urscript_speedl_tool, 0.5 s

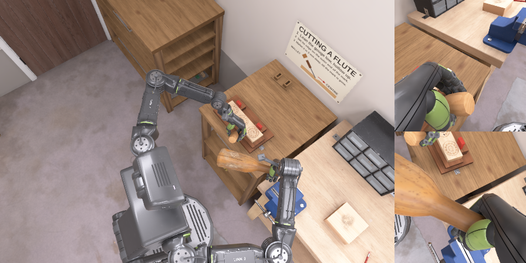R 280 1202 331, -25 90 -36, 34 43 84, 0, tips 13 52 118, 20 41 122, 5 35 118, -11 44 118, -29 48 109. L 154 1286 550, -11 84 -53, -99 -14 -1, 24, tips -15 -26 118, 21 -61 124, 5 -68 125, -12 -75 122, -26 -72 109. Base. Camera 2278, -2 91 42, 100 2 0

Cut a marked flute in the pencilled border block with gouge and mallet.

speedl(in_tool([0.010, 0.078, 0.020, -0.10, 0.02, 0.30]), a=5) # right
rq_move(255) # right
set_thumb([0.002, 0.000, 0.002]) # right
set_index([0.000, 0.003, 0.001]) # right
set_middle([0.000, 0.000, 0.000]) # right
set_ring([0.000, 0.000, 0.000]) # right
set_little([-0.011, 0.001, 0.002]) # right
speedl(in_tool([0.000, 0.000, 0.004, 0.00, 0.00, 0.00]), a=5) # left
rq_move(231) # left
set_thumb([-0.001, 0.002, 0.001]) # left
set_index([0.000, 0.000, 0.000]) # left
set_middle([0.000, 0.000, 0.000]) # left
set_ring([0.000, 0.000, 0.000]) # left
set_little([0.000, 0.000, 0.000]) # left
set_base([0.000, 0.000, 0.000])
